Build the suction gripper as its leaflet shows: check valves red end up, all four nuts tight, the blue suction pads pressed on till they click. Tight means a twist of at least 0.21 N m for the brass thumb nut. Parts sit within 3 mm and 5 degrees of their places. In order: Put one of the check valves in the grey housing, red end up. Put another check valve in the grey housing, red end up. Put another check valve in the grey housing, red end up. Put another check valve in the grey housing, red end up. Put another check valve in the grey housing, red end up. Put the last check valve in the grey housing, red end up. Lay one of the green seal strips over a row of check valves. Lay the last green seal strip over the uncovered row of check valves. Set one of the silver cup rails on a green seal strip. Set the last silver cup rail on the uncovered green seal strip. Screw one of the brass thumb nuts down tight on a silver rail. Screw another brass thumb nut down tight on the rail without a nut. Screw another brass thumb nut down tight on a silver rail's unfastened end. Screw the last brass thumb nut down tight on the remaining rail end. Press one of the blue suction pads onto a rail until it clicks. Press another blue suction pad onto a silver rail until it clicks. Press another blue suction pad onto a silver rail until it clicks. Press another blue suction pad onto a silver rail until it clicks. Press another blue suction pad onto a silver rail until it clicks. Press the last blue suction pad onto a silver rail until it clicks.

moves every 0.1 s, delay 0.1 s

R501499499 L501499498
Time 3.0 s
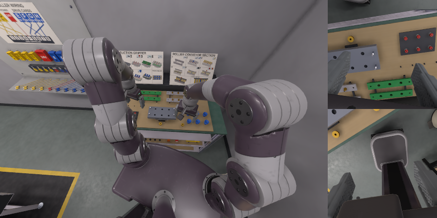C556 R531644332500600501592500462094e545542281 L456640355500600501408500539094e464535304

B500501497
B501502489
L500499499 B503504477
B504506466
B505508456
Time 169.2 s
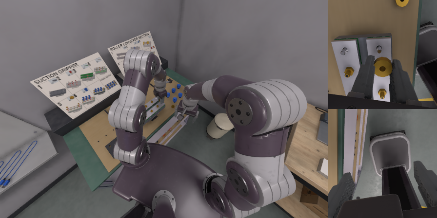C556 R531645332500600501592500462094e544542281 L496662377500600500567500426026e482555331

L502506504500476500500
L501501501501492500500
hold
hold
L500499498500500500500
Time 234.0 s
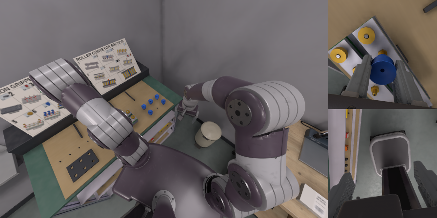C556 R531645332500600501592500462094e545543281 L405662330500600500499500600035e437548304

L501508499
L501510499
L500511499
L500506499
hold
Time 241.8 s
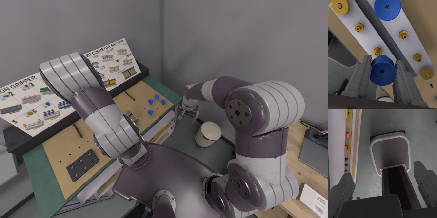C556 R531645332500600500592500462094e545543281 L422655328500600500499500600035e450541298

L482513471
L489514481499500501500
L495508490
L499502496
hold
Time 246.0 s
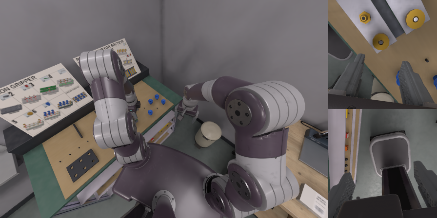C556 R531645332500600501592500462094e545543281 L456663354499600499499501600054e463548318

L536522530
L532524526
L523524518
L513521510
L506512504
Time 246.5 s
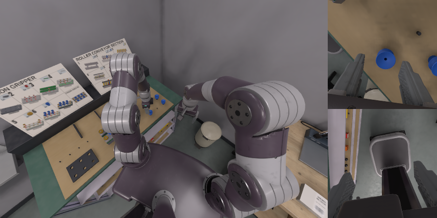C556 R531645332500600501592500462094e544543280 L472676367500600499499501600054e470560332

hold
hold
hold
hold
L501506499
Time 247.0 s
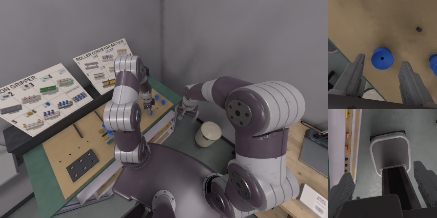C556 R531645332500600500592500462094e545543281 L473678368500600500499500600054e470560333

L502513499
L502516499
L501515500
L500515499
L500513498
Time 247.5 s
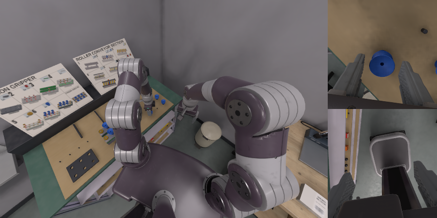C556 R531645332500600500592500462094e545543281 L474686368500600500499500600054e471567337

L500507498
hold
hold
L501499499500499501460
L501499499500499501460
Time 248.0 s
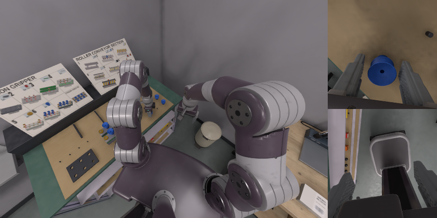C556 R531645332500600500592500462094e545543281 L473689368500600500499500600054e471568338

L500499499500500500460
L500499499500501500490
L500499499500500500490
L501499499500500500490
hold
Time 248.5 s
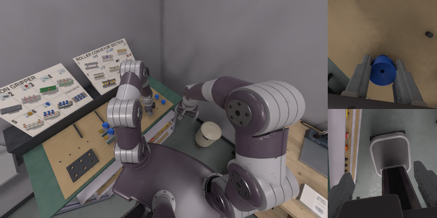C556 R531645332500600500592500462094e545543281 L474689368500600500499500600035e471568338

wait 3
L500489499
L500478499
L497467497
L493459494
L485457490
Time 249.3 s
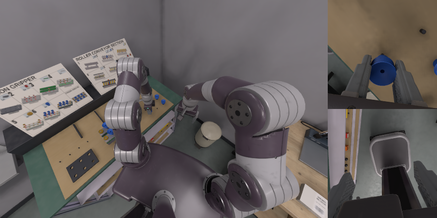C556 R531645332500600500592500462094e544543281 L472678367500600500499500600035e470558331

L476460486
L469466484
L464472481
L460478479
L458483478
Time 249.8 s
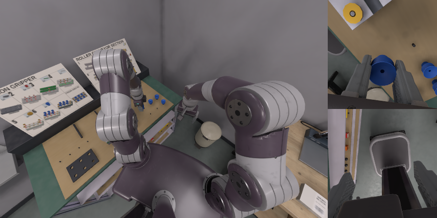C556 R531645332500600500592500462094e545543281 L457659360500600501499499600035e461546316

L457487477
L456491476
L456496476
L456499477
L457503477500500501500
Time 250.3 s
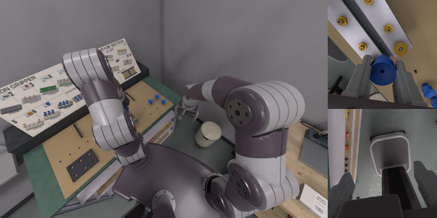C556 R531645332500600500592500462094e545543281 L432655348501600500499500600035e451544308

L460507479
L470512484
L481514489499500501500
L491508495
L498502498
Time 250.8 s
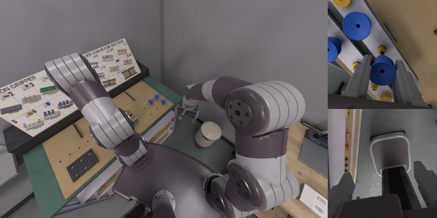C556 R531645332500600501592500462094e545543281 L416660340500600500499500600035e443547308

hold
hold
hold
hold
L500503499
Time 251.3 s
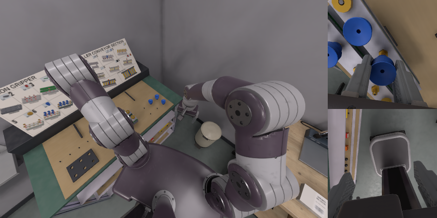C556 R531645332500600500592500462094e545543281 L416661340500600500499500600035e443547308

L501507500
L501509500
L501509499
L500510499
L501510499
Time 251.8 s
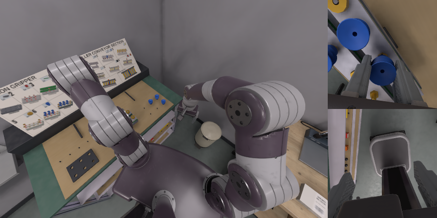C556 R531645332500600501592500462094e545543281 L416666340500600500499500600035e440550311

L501506499
hold
hold
L501501499
L501498499
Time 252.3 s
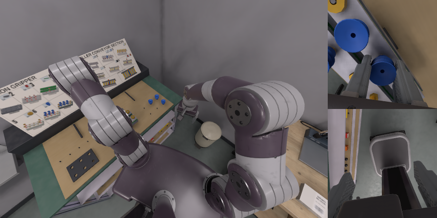C556 R531645332500600501592500462094e545543281 L416666341500600500499500600035e440550312

L501497499
hold
hold
L501497499500500500511
hold
hold
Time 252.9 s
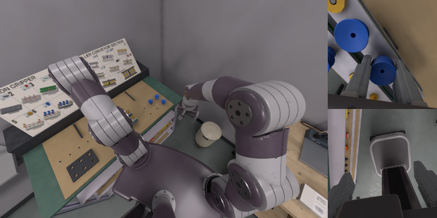C556 R531645332500600500592500462094e545543281 L416666340500600500499500600046e441550311

hold
L500499499
hold
hold
hold
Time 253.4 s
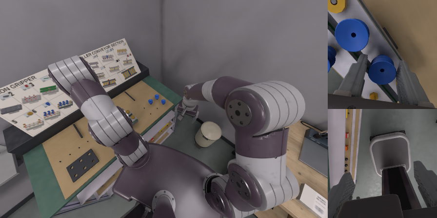C556 R531645332500600500592500462094e545543281 L416666340500600500499500600046e441550311

L501488499
L503477501
L512475510
L523478520500500500508
L531489529
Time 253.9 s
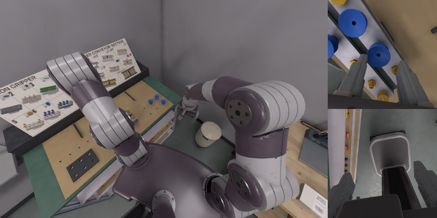C556 R531645332500600501592500462094e545543281 L421656345499600500499500600054e447545309

L536500535
L538506537
L538508537
L538510536
L538512535
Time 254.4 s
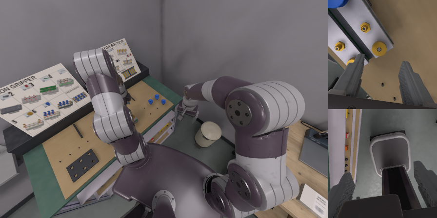C556 R531645332500600501592500462094e545543281 L441659365499600499499501600054e455549321

L538513535
L537515536
L537517535
L536518534
L535520533
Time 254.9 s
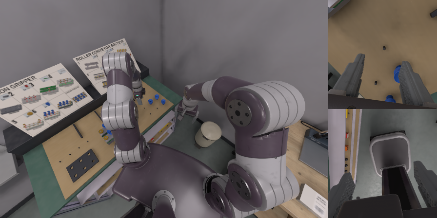C556 R531645332500600501592500462094e545543281 L461667384499600499499501600054e464560336

L532522531
L524522522
L515520513
L507511506
L502503501
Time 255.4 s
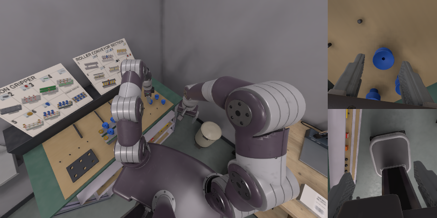C556 R531645332500600500592500462094e544543280 L472678395500600499499501600054e469572345

hold
hold
L501499499
hold
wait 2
L501506499
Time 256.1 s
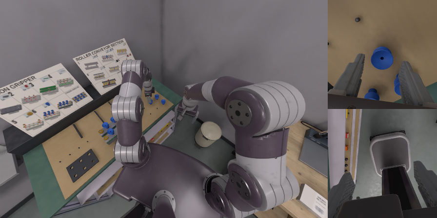C556 R531645332500600500592500462094e545543280 L472678395500600500499500600054e469572345

L501512499
L501515499
L501516499
L501515499
L500513498
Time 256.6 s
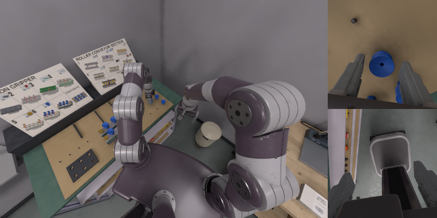C556 R531645332500600500592500462094e545543280 L472686395500600500499500600054e470578348

L500507499
hold
hold
L501499499500500500460
L501499499500500500460
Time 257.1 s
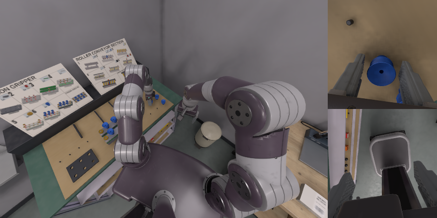C556 R531645332500600500592500462094e545543280 L472689395500600500499500600054e470580349

L500499499500500500460
L500499499500500500490
L500499499500500500490
L500499499501500500490
hold
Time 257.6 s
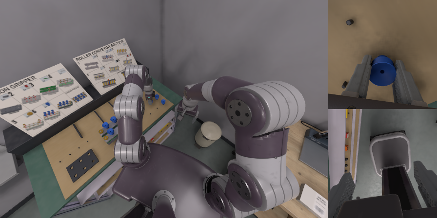C556 R531645332500600500592500462094e545543280 L472689395500600500499500600035e469580348

hold
hold
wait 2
L501489499
L500478497
L495469490
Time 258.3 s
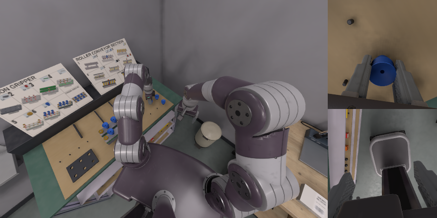C556 R531645332500600500592500462094e545543280 L472684395500600501499499600035e469576347

L490464482
L484465474499500500500
L479469467
L476474462
L475478461
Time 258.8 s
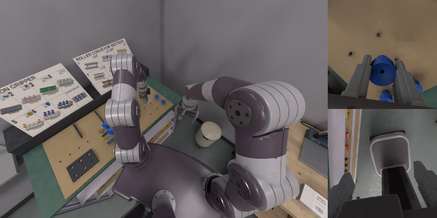C556 R531645332500600500592500462094e545543281 L462667381501600501499499600035e464558333

L474481460
L474482459
L474484458
L473486458
L473488457
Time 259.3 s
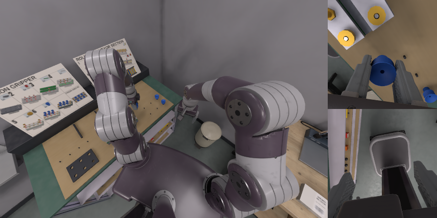C556 R531645332500600500592500462094e545543281 L448659360501600501499499600035e458547317

L473490457
L473493457
L473495457
L474499458
L476504462
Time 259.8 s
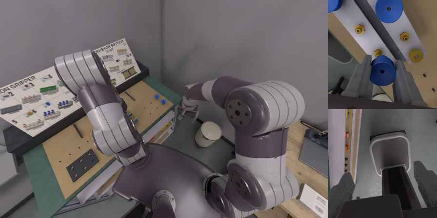C556 R531645332500600500592500462094e545543281 L432656338501600501499499600035e453542302

L482510472
L489514483
L496509491
L500503497
L501499499
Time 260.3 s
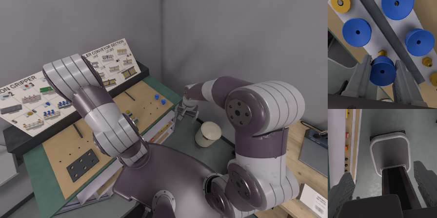C556 R531645332500600500592500462094e545543281 L427661329500600500499500600035e449543301

hold
L500499499
hold
hold
hold
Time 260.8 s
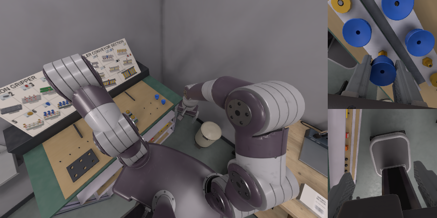C556 R531645332500600500592500462094e545543281 L427661330500600500499500600035e449543302

L501503499
L502507500
L501509500
L501510499
L501510499
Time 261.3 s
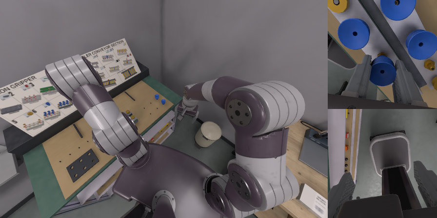C556 R531645332500600501592500462094e545543281 L427665330500600499499501600035e447546304

L501510499
L501507499501500500500
hold
hold
hold
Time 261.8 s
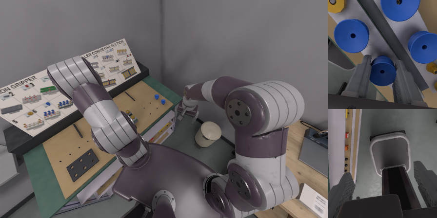C556 R531645332500600501592500462094e544543282 L426666330500600500499500600035e446547306

L501501499
L501498499
L501497499
hold
hold
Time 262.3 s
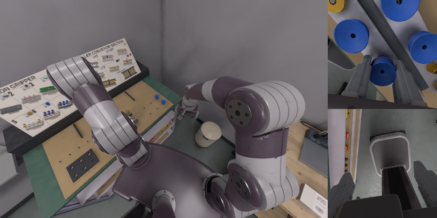C556 R531645332500600501592500462094e545543281 L427666330500600500499500600035e447546305

L501497499500500500511
hold
hold
hold
hold
hold
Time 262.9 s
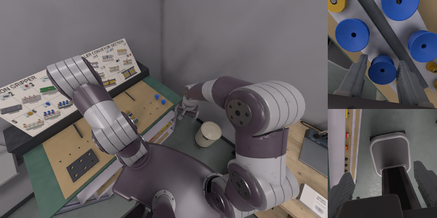C556 R531645332500600500592500462094e545543281 L427666330500600500499500600046e447546305

L500489499
L502478500
L511473508
L521475518
L530484526
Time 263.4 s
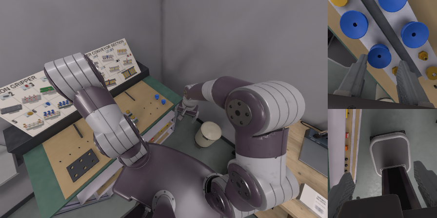C556 R531645332500600501592500462094e545543281 L431656334499600500499500600046e454541301

L536494532500500499508
L539501535500500499500
L539504535
L539506534
L539507533
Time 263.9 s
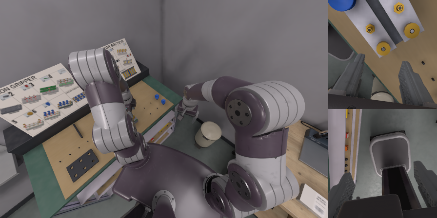C556 R531645332500600501592500462094e545543281 L451656352499600499499501600054e461543310

L539508533
L539509534
L539510534
L538511534
L538512533
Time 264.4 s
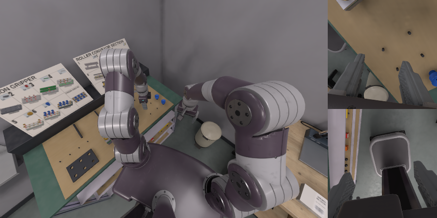C556 R531645332500600501592500462094e545543281 L472661370499600499499501600054e470551325

L538513532
L538515532
L537517532
L536519531
L533521528
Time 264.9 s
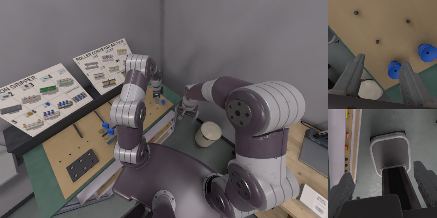C556 R531645332500600501592500462094e544543281 L492670388500600499499501600054e480565339

L524521520501500500500
L515519512
L507511505
hold
hold
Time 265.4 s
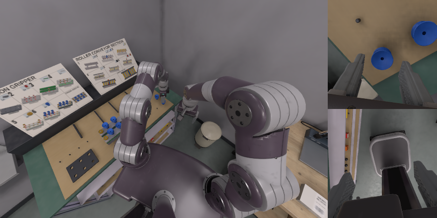C556 R531645332500600500592500462094e544543280 L499678394500600500499500600054e485574344

hold
L501500499
hold
hold
hold
L501505499
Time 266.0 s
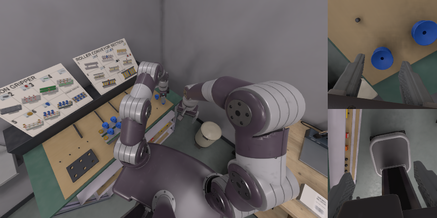C556 R531645332500600500592500462094e544543280 L499678394500600500499500600054e485574344

L501512499
L501516499
L501516499
L501515499
L500513499
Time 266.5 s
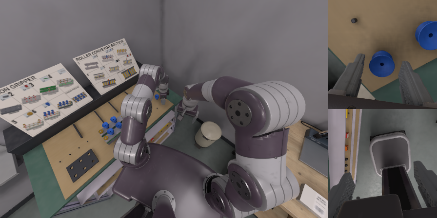C556 R531645332500600500592500462094e544543280 L500686394500600500499500600054e486580347

L500507498
L500501499
hold
L500499499500500500460
L501499499500500500460
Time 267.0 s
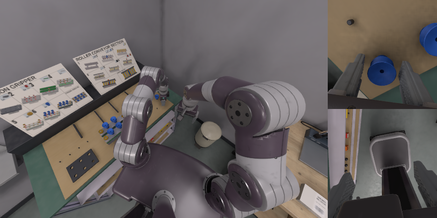C556 R531645332500600500592500462094e544543280 L500689394500600500499500600042e486582347

L501499499500500500460
L500499499501500500490
L500499499501500500490
L500499499500500500490
hold
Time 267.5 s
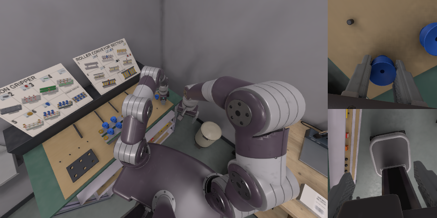C556 R531645332500600500592500462094e544543281 L500689395500600500499500600035e486582347

hold
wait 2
L500489499
L499478498
L490469492
L479466485
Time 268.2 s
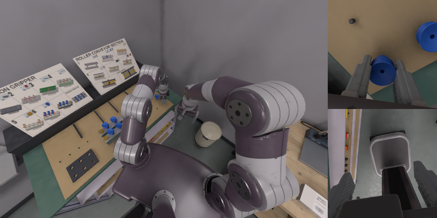C556 R531645332500600500592500462094e544543280 L499683394500600500499500600035e484575344

L470469480
L464474477
L460478475
L459480473
L459482473
